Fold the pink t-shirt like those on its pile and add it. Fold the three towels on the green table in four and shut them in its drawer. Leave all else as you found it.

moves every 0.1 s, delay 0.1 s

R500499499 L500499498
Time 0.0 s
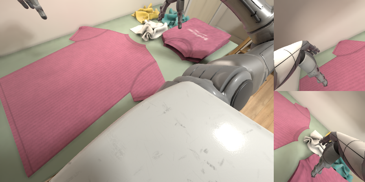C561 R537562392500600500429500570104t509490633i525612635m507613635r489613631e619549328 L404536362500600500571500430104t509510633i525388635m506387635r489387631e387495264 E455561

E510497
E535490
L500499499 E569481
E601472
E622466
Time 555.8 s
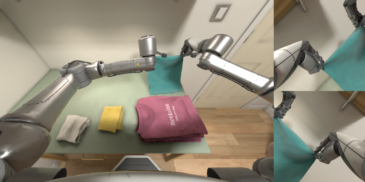C549 R570569403500588548476453585000t517540634i526554636m503551635r489548630e633561293 L515569403500587549476547415000t516463633i524449635m503450634r489450631e425561334 E500549

R474468502506500500500t504532485 L472468502505500500500t503469486e476485499
R472474502505500500500t504532485 L470474502505500501500t503469486e475490497
R469480502504500499500t504532485 L468481502504500501500t503469486e473495495
R466484502t504531485 L464485502t503469486e471495494
R462487502502500500500t504531485 L461487502501500500500t503469486e468495492
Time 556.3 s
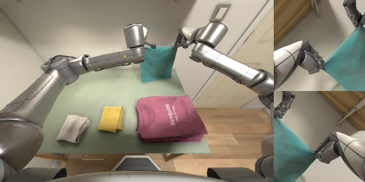C549 R557558405500584555475447581000t517541634i526554636m503550635r489548630e627560301 L501558405500584555476553419000t516463633i524449635m503450635r489450631e415556333 E500549

R459489502t504531485 L458489502502500500500t503469486e465498489
R457491502502500500500t504531485 L456491502t503469486e464498487
R456493501t504531485 L455494502501500500500t503469486e464499485
R457495501t504531485 L455496502t503469486e466501484
R458497502501499499500t504531485 L456498502t503469486e465499482
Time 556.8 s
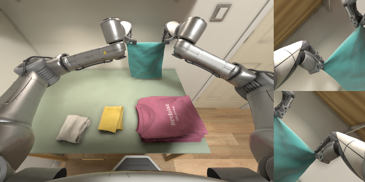C549 R533553406499582557476445580000t517541634i526554636m503550635r489548630e610561317 L478553406500582557476556420000t516463633i524449635m503450635r489450631e393555325 E500549

R459499503501498498500t504531485 L457499503500501501500t503469486
R460499503t504531485 L458499504500502502500t503469486
R460499503500498499500t504531485 L458500504500502502500t503469486
R460500504500498498500t504531485 L458500504500502502500t503469486
R462499504500498498500t504531485e471496514 L460500503500502501500t503469486
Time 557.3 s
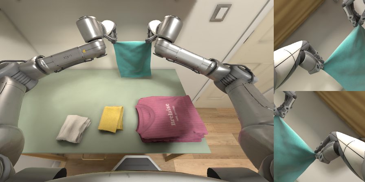C549 R512552409500582557472445579000t517541633i526554636m503550635r489548630e593561327 L456552408500582557472555421000t516463633i524449635m503450635r489450631e377553315 E500549

R467500503500498499500t504531485e473495512 L464500503500502501500t503469486
R474499502t504531485e478497509 L471500502t503469486
R482500501501499499500t504531485 L479500502500501501500t503469486
R490500501t504531485 L487500501t503469486
Rt504531485 Lt503469486
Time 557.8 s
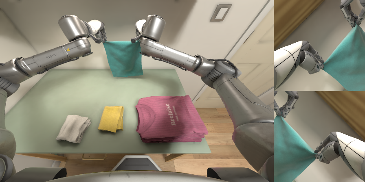C549 R499552410500582558469445578000t517541633i526554636m503550634r489548630e583559331 L443552410500582558469555422000t516463633i524449635m503450635r489450631e369551308 E500549

Rt504531485 L499500499t503469486
Rt504531485 Lt503469486
Rt504531485 Lt503469486
Rt504531485 Lt503469486
Rt504531485 Lt503469486
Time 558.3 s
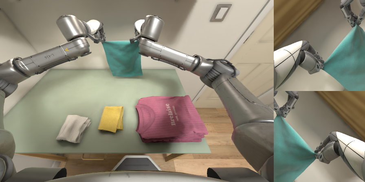C549 R498552410500582558469445578000t517541633i526554636m503550634r489548630e583559331 L443552410500582558469555422000t516463633i524449635m503450635r489450631e369551307 E500549

Rt504531485 Lt503469486
Rt504531485 Lt503469486 B500503500
Rt504531485 Lt503469486 B501513500
Rt504531485 Lt503469486 B502529500
Rt504531485 Lt503469486 B503543500
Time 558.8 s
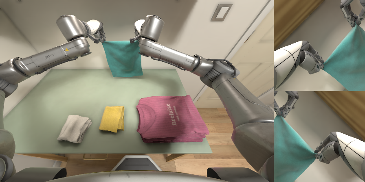C549 R498552410499582558469445578000t517541633i526554636m503550634r489548630e580559331 L442552410499582558469555422000t516463633i524449635m503450635r489450631e366551307 E500549

Rt504531485 Lt503469486 B503551500
Rt504531485 Lt503469486 B503551501
Rt504531485 Lt503469486 B503543501
Rt504531485 Lt503469486 B502529500
Rt504531485 Lt503469486
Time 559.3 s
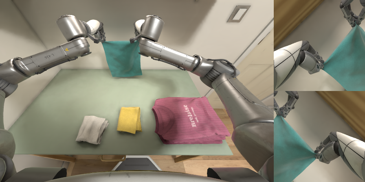C549 R499552410501582558469445578000t517541633i526554636m503550634r489548630e585559331 L443553410501582558470555422000t516463633i524449635m503450635r489450631e371551307 E500549

Rt504531485 Lt503469486
Rt504531485 Lt503469486
Rt504531485 Lt503469486
Rt504531485 Lt503469486
Rt504531485 Lt503469486
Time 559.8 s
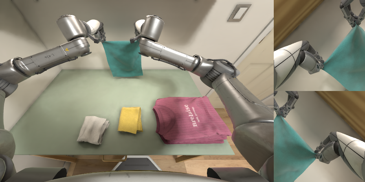C549 R498552410500582558469445578000t517541633i526554636m503550634r489548630e582559331 L443552410500582558469555422000t516463633i524449635m503450635r489450631e368551307 E500549

Rt504531485 Lt503469486
Rt504531485 Lt503469486
Rt504531485 Lt503469486
Rt504531485 Lt503469486
R501499499t504531485 L500499499t503469486
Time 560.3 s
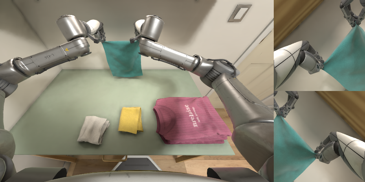C549 R498552410500582558469445578000t517541633i526554636m503550634r489548630e583559331 L443552410500582558469555422000t516463633i524449635m503450635r489450631e368551307 E500549

Rt504531485 Lt503469486
Rt504531485 L501499499t503469486
Rt504531485 Lt503469486
R502500499t504531485 Lt503469486
Rt504531484 Lt503469486
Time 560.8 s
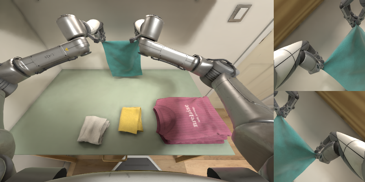C549 R498552410500582558469445578000t517541633i526554636m503550634r489548630e582559331 L443552410500582558469555422000t516463633i524449635m503450635r489450631e369551307 E500549

Rt504531484 Lt503469486
Rt504531485 Lt503469486
Rt504531485 Lt503469486
Rt504531485 Lt503469486
Rt504531485 Lt503469486
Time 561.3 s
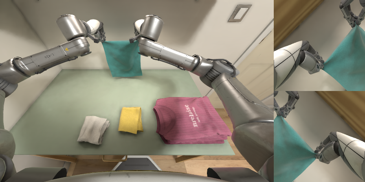C549 R498552410500582558469445578000t517541633i526554636m503550634r489548630e582559331 L443552410500582558469555422000t516463633i524449635m503450635r489450631e369551307 E500549

Rt504531485 Lt503469486
Rt504531485 Lt503469486
Rt504531485 Lt503469486
Rt504531485 Lt503469486
Rt504531485 Lt503469486
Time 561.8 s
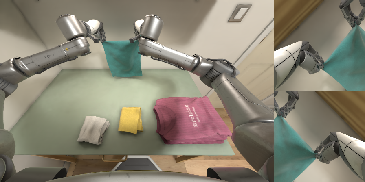C549 R498552410500582558469445578000t517541633i526554636m503550634r489548630e582559331 L443552410500582558469555422000t516463633i524449635m503450635r489450631e369551307 E500549

Rt504531485 Lt503469486
Rt504531485 Lt503469486
R502502499t504531485 L500502499t503469486
R501507499t504531485 L498507499t503469486
R499513498t504531485 L496513499t503469486
R496517498499500500500t504531485 L494518499499500500500t503469486
R496519498498500500500t504531485 L493519498498500500500t503469486
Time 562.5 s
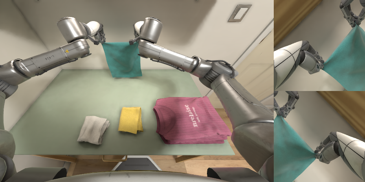C549 R497556410500582558469445578000t517541633i526554636m503550634r489548630e581562331 L442556410500582558469555422000t516463633i524449635m503450635r489450631e368554306 E500549

R497517496498500500500t504531485 L494517496498500501500t503469486
R498514492498500500500t504531485 L496513491498500501500t503469486
R501510482498500500500t504531485 L498510482497500500500t503469486
R503508474497500500500t504531485e507506496 L500508474497500500500t503469486
R503507472497500500500t504531485e508505496 L501508471497500500500t503469486
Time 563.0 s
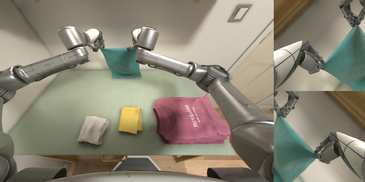C549 R495563406500584555469448579000t517541633i526554636m503550634r489548630e581566330 L439563406500584555469552420000t516463633i524449635m503450635r489450631e365556302 E500549

R503508473496500500500t504531485e506505497 L501508473496500501500t503469486
R503511475495500500500t504531485 L501511476495500501500t503469486
R503512477495500500500t504531485 L501512477495500500500t503469486
R503513478495500499500t504531485 L501513477495500500500t503469486e493497491
R502513478494500499500t504531485 L500513478494500500500t503469486
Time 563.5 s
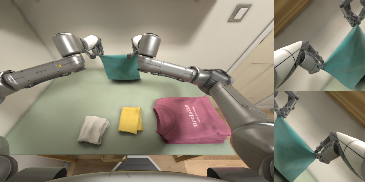C549 R495568392499587549469453583000t517541633i526554636m503550634r489548630e584570328 L440568391500587549469547417000t516463633i524449635m503450635r489450631e359555296 E500549

R502514478494500500500t504531485 L500514479493500500500t503469486
R502515479493500500500t504531485 L501515479493500500500t503469486
R503516480493500499500t504531485 L501516479493500501500t503469486
R503516480493500499500t504531484 L500516480493500501500t503469486
R502516480493500500500t504531484 L500517480493500500500t503470486
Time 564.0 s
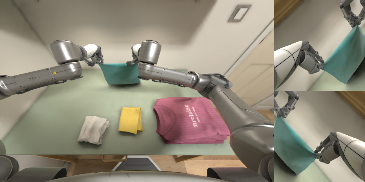C549 R495577381500592540469462587000t517541633i526554636m503550634r489548630e584575326 L440576381500592540469538413000t517462633i524449635m503450635r489450631e357555292 E500549

R502516480493500500500t504531484 L500517480493500500500t503470486
R502517481493500500500t504531485e501507497 L500517481492500500500t503470486
R502517481493500500500t504531485 L501517481492500500500t503470486
R502517481493500499500t504531485 L501518481493500501500t503471486
R501517481493500500500t504531485 L501518481493500501500t502475488
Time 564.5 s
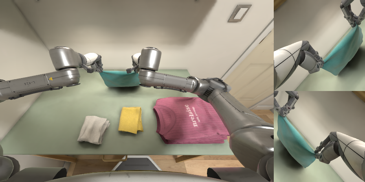C549 R495585371499596529469473591000t517541633i526554636m503550634r489548630e585579325 L439585371500596528469527409000t517457632i524452634m503450635r489450631e355555289 E500549

R501518482493500500500t504531485 L500517482493500500500t502475488
R502518482493500500500t504531485 L501517482493500500500t502475488
R502517482493500499500t504531485 L501517482493500500500t502475488
R501517482493500500500t504531485 L501517482493500500500t502475488
R501517482494500500500t504531485 L500517482494500500500t502475488
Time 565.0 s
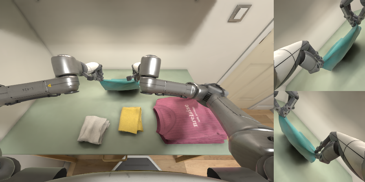C549 R495594362500598518469483593000t517541633i526554636m503549634r489549630e585585322 L440594362500598518469517406000t517457632i524451634m503450635r489450631e354556286 E500549

R501517482494500500500t504531485 L500517482494500501500t502475488e498502496
R501515484494500500500t504531485 L501515484494500501500t502475488e498499498
R501512486495500500500t504531485 L501512486495500500500t502475488e499501498
R501509490496500500500t504531485 L501509490497500500500t502475488
R501505493t504531485 L500505493498500500500t502475488
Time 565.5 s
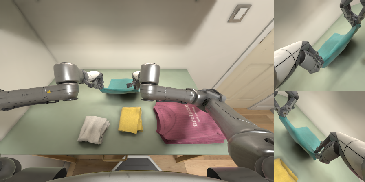C548 R495603354499600508469493595000t517541633i526554636m503549634r489549630e585590319 L440603353500600507469507405000t517457632i524450634m503450635r489450631e352557284 E500549

Rt504531485 L501502496t502475488
Rt504531485 L501500498t502475488
R502500499t504531485 Lt502475488
Rt504531485 Lt502475488
R501499499t504531485e504491503 Lt502475488
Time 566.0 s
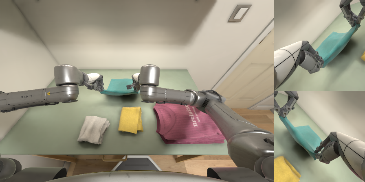C548 R495604352500600506469494595000t517541633i526554636m503549634r489549630e585592318 L440604352500600505469505405000t517457632i524450634m503450635r489450631e352558283 E500549

Rt504531485e511474510 Lt502475488
Rt504531485e516459515 Lt502475488
R501499499t504531485e515451516 Lt502475488
Rt504531485e514449514 Lt502475488
Rt504531485e511449512 Lt502475488
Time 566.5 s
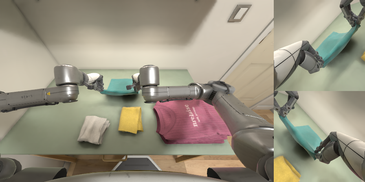C549 R495605352500600506469494595000t517541633i526554636m503549634r489549630e591572325 L439605352500600505469505405000t517457632i524450634m503450635r489450631e352558283 E500549

Rt504531485e507458509 Lt502475488
R502499499499500500500t504531485 Lt502475488
Rt504531485 Lt502475488
Rt504531485 Lt502475488
Rt504531485 Lt502475488
